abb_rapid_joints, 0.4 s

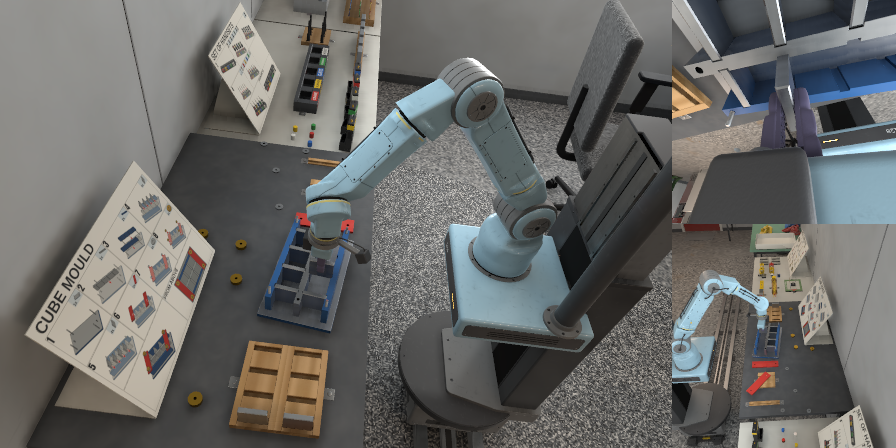R joints -17 33 6 105 -18 50 20, 522 178 100, -1 -1 -100, -12 -99 1, 9. Torso joints 473. Base. Camera 511 857 928, -1 -70 -71, -99 -8 10
MoveAbsJ [-16.8,32.6,6.0,105.3,-18.2,49.7,19.7], vmax, fine, tool0;
g_MoveTo 9.3;
Set_torso [473.4];
Set_base [0.0,0.0,0.0];

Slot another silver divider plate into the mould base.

MoveAbsJ [-16.8,33.2,6.0,105.6,-17.9,48.7,20.0], vmax, fine, tool0;
g_MoveTo 0.5;
